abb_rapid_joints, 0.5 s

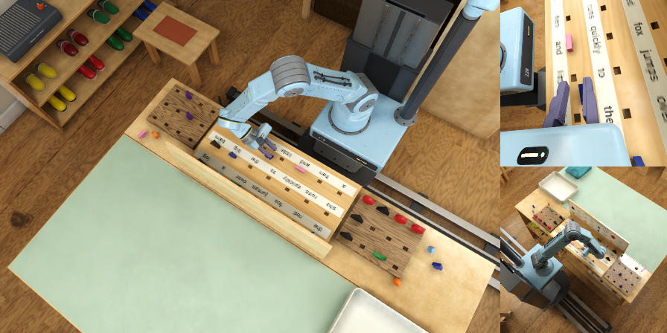R joints 28 40 -19 113 13 101 -18, 405 -156 63, -1 82 -57, 100 1 -1, 22. Torso joints 391. Base. Camera 863 173 1342, -27 -26 -93, -57 82 -6
MoveAbsJ [27.7,39.6,-19.4,113.5,13.4,101.2,-18.3], vmax, fine, tool0;
g_MoveTo 22.2;
Set_torso [390.7];
Set_base [0.0,0.0,0.0];

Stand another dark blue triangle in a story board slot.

MoveAbsJ [1.9,27.7,-36.5,123.7,22.3,61.5,7.1], vmax, fine, tool0;
Set_base [0.1,-0.2,0.0];
